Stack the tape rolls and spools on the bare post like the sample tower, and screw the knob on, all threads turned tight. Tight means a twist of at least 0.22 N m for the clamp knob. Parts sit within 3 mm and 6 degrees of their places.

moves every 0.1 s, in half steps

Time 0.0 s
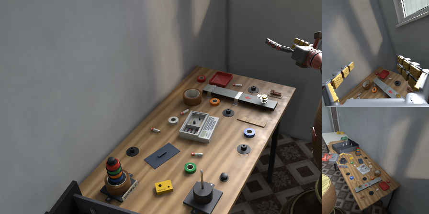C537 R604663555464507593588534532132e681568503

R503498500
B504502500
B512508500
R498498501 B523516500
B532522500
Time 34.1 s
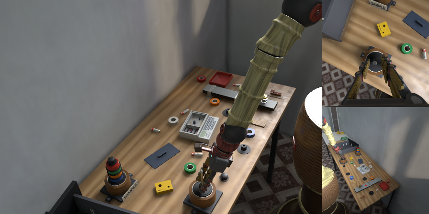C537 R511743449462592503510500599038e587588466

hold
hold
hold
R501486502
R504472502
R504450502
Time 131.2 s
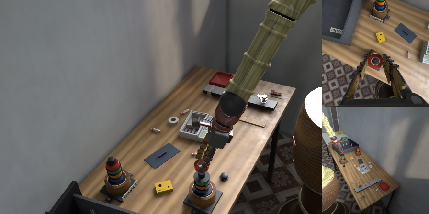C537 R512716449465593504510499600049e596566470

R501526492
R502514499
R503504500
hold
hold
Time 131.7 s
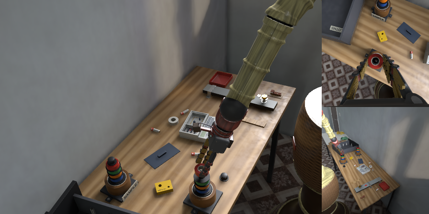C537 R512720448464593503509500600049e594569468

hold
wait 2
R502496503
R505498506
hold
hold
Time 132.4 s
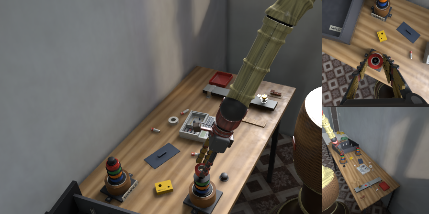C537 R512720449464593503509500600049e594569468

hold
R501496502
R501498502500502500500
R501502502
R501504502500502500500
R501506502
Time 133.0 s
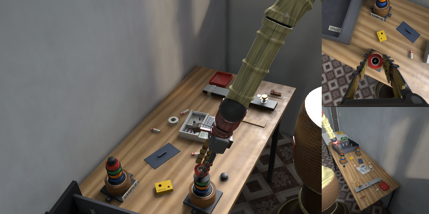C537 R512721449464593504510500599049e593570468

R503506500
R504508502e482508493
R504508502
R501508502
R502508503
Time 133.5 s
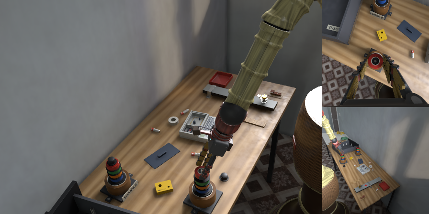C537 R512724449464593504510500599049e591571467

R504506502
R504506502
R503506500
R501506502
R503506500
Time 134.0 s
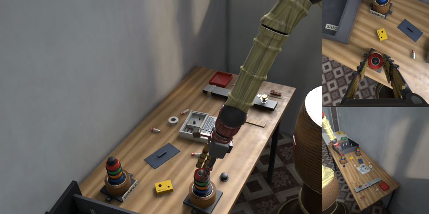C537 R512726449464593504510500599049e590573467

R504496502
hold
hold
hold
hold
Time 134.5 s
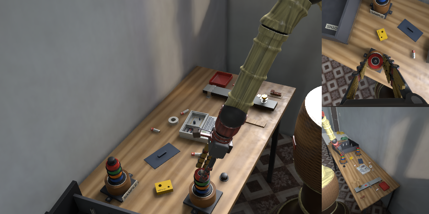C537 R512726449464593504510500599049e590573467

hold
hold
R501498502500500500517
hold
hold
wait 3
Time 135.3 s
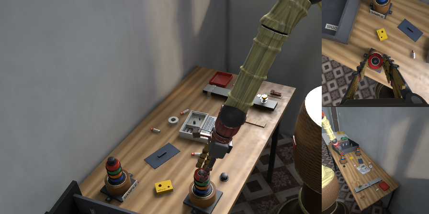C537 R512726449464593504510500599050e590573467

R504496502
R504496502
hold
hold
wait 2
R503488500
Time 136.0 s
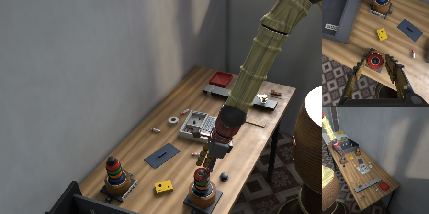C537 R512726449464593504510500599066e590573467

R504474502
R506452505
R511440511499502498500
R520444522498504494500
R531462534498504484486
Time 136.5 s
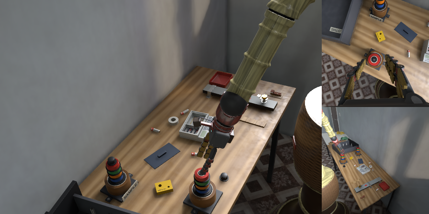C537 R514715451466594504512500599066e596565470

R545486551496506475500
R555506561494508469500
R559528560493510465500
R553544552496508465500
R544564544498508474500
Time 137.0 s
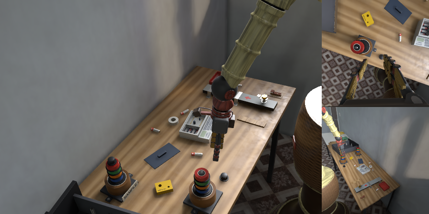C537 R527719465493600501519501598052e592564478

R537580537499506486500
R531592529499506493500
R523594520
R515588513
R509578508500502503500
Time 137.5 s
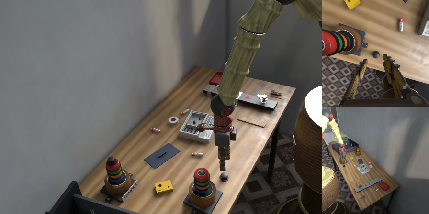C537 R533741472501600500523500597052e576578479

R505558506
R505540504
R501520502
R503512500
hold
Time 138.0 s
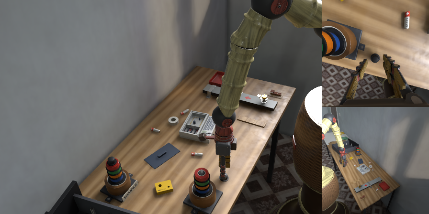C537 R534754473500600500524500597052e569586479

hold
hold
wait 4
R503504500
R504512502
R504520502
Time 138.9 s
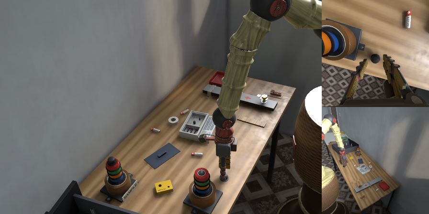C537 R534756472500600500524500597052e568588478

R503522500500498500500
R504516499
R503508500
hold
hold
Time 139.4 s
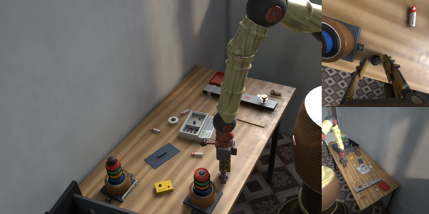C537 R534761472500600500523500597052e566591478

R503496500500500500468
hold
hold
hold
hold
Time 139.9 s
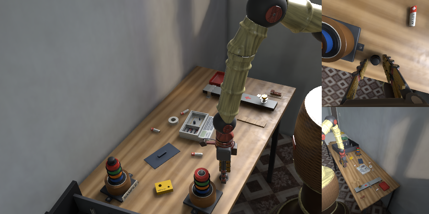C537 R534760472500600500523500597046e566591478

hold
hold
hold
hold
hold
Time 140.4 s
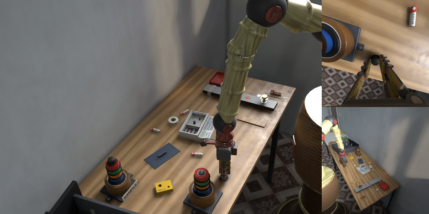C537 R535760472500600500523500597028e566591478

hold
hold
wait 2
R501486502
R501472502
R501450502
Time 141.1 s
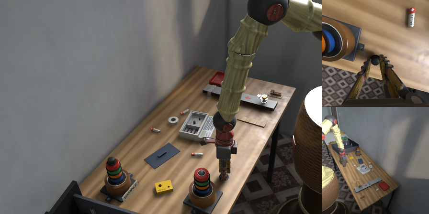C537 R534758472500600500523500597028e567589478

R500430500
R498410497
R494398492500498500500
R487394487
R481396482500496497500
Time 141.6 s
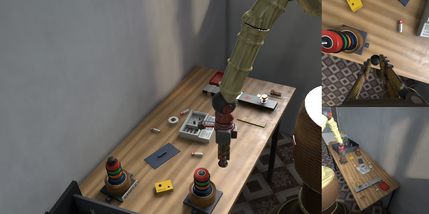C537 R533735470499600500522500598028e582573479

R472402474500492497500
R460408465500488500500
R449426451500484500500
R439446441499480498500
R437474438499478498500
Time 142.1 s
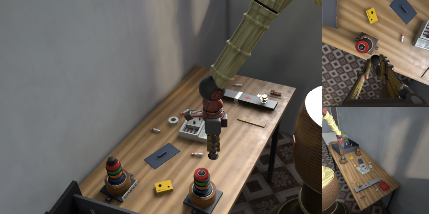C537 R521713459500600501510499600028e589566476

R441496444498482501500
R459512461498488501500
R478518479
R494516492
R499510498
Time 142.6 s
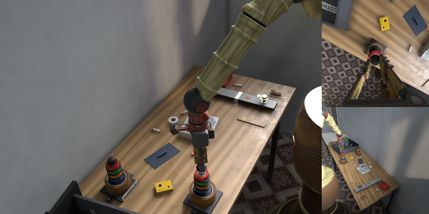C537 R511716449501600500500500600028e582573470

hold
hold
hold
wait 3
R504498502
R503500500
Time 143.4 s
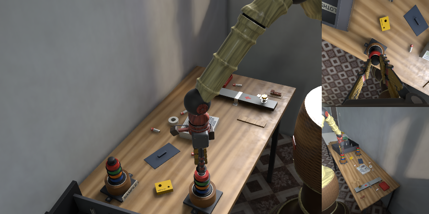C537 R511717449500600500500500600028e582573470

R503502500
R501504502
R502504503
R504504502
R503504500
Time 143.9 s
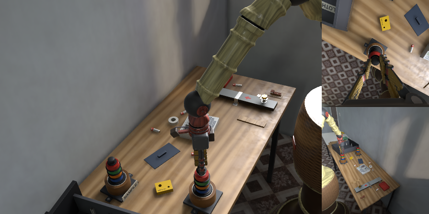C537 R511719449500600500500500600028e581574470

R503506500
R501506502
R502504503
R501504502
hold
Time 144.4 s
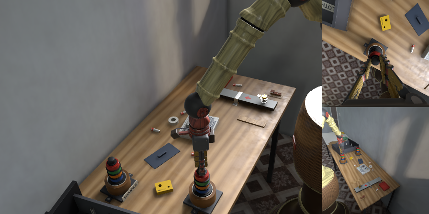C537 R511721449500600500500500600028e580575470

hold
R503504500498544501500
R503504500500590500500
R501504502500610500500
R502504503500612500500
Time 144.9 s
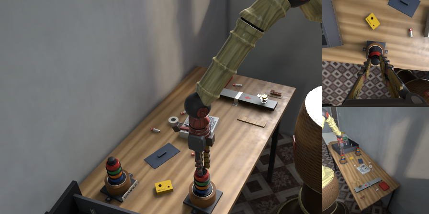C537 R511721449500600500550500586028e580575470

R504504502500612500500
R504504502500610500500
R504504502500610500500
R504502502500612500500
R504502502502612499500
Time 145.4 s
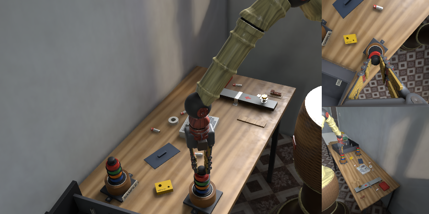C537 R510721449500600500600500501028e580575470

R504502502502612499500
R504502502500612500500
R506502501500612500500
R506502501500610500500
R506502501500610500500
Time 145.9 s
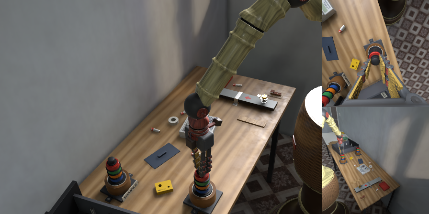C537 R510721449500600500553500415028e580575470

R506500501500612500500
R506500501500612500500
R506500501500612500500
R506500501500612500500
R504500499500612500500
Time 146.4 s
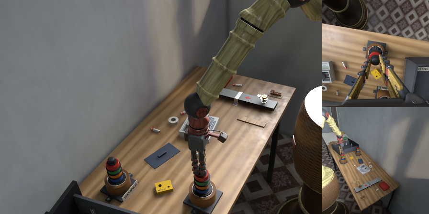C537 R510721449500600500454500411028e580575470

R504500499500610500500
R504500499500610500500
R504498499500612500500
R504498499500612500500
R504498499500612500500
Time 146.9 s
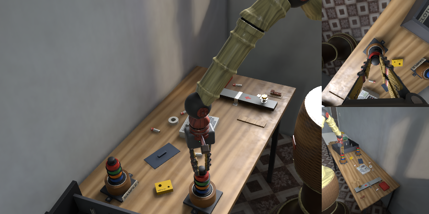C537 R511721449500600500400500494028e581575470

R503498498499612498500
R502498499499610498500
R502498499500610500500
R503498500500604500500
R503498500500566500500
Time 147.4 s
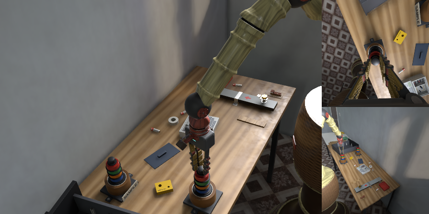C537 R511721449500600500441500581028e581576470

R503498500500526500500
hold
hold
R503498500498500501510
hold
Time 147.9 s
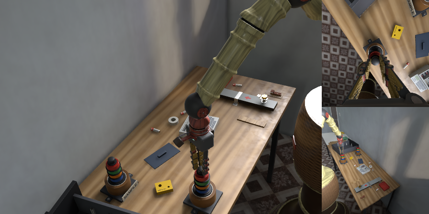C537 R511721449500600500451500587028e581576470

hold
hold
hold
hold
R502494503500492500500
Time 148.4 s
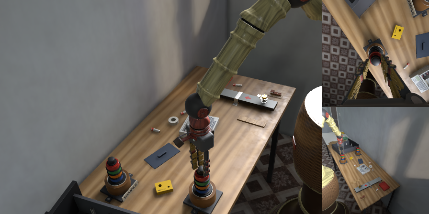C537 R511721449500600500451500587038e581575470

R501496502500454500500
R501496502500412500500
R504498502500392500500
R504496502500390500500
R503496500500390500500
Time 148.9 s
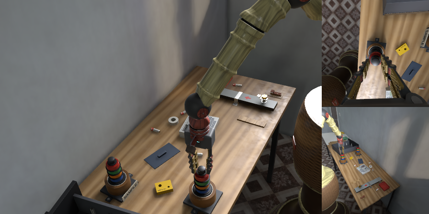C537 R511721449500600500405500530038e581576470

R501494502498388501500
R502496503498388501500
R502496503500390500500
R503496500500390500500
R503496500500390500500
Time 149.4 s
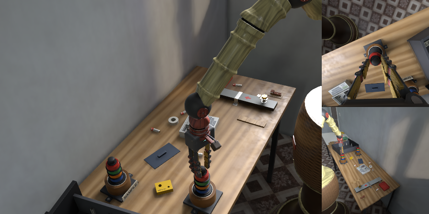C537 R511721449500600500426500433038e581576470

R502496503500388500500
R502496503500388500500
R501498502500390500500
R501498502500390500500
R503496500500390500500
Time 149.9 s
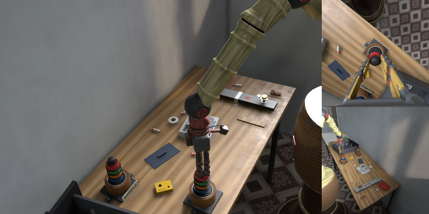C537 R511721449500600500521500402038e581576470

R503496500498390501500
R501496502498388501500
R502496503500388500500
R502496503500390500500
R504498502500390500500
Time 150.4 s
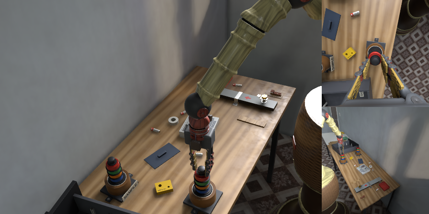C537 R511721449500600500595500468038e581576470

R503498500500390500500
R503496500500388500500
R504496502498388501500
R502496503498390501500
R502496503500390500500
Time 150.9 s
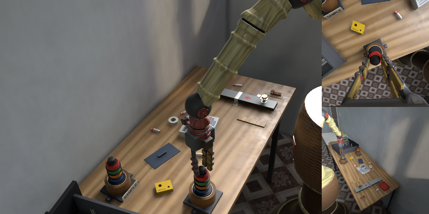C537 R511721449500600500575500566038e582576470

R501496502500390500500
R502496499498388501500
R503496500498396501500
R502496503500436500500
R502496503500478500500
